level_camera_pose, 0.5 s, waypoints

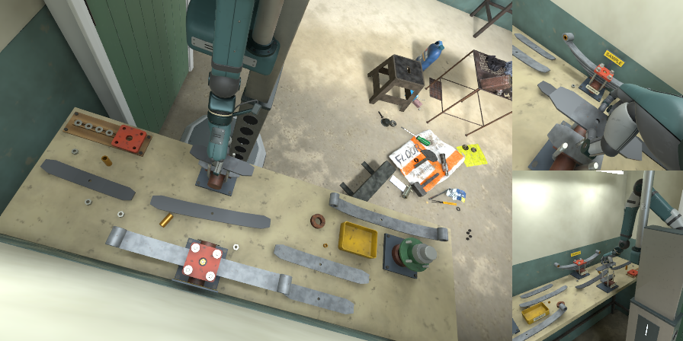R 47 697 304, 17 98 -4, -27 1 -96, 25, tips 18 19 108, 17 73 108, 6 45 63. Base. Camera 866, 19 91 37, 98 -21 0
R512674326517598496473501404025t500500500i500500500m500500500 B500500500

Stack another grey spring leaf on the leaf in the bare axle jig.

R512674326517598496473501404010t501523491i503480491 B510500500
